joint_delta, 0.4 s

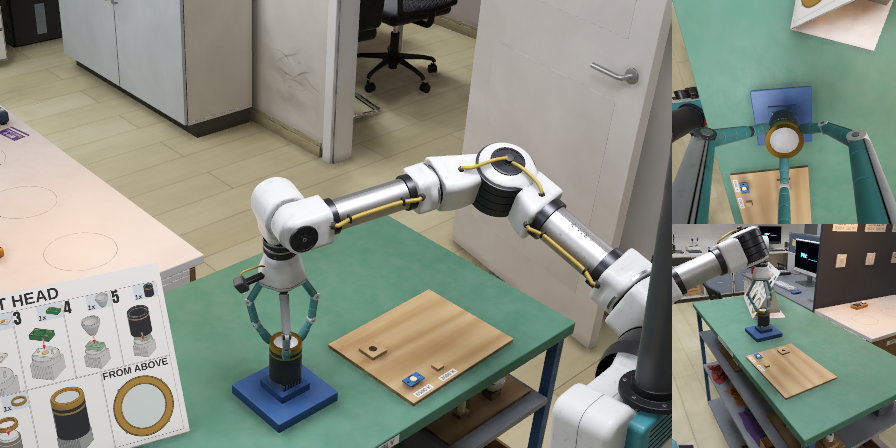R joints 116 5 -105 79 111 -86 108, 626 74 126, 2 -7 -100, 79 -61 6, 51, tips 0 -30 197, 26 17 198, -30 18 199. Torso joints 288. Base. Camera -357 993 1170, 59 -62 -51, -71 -71 4

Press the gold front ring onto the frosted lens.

R499499501497502495498485t500536487i455472479m549471478 B500500500
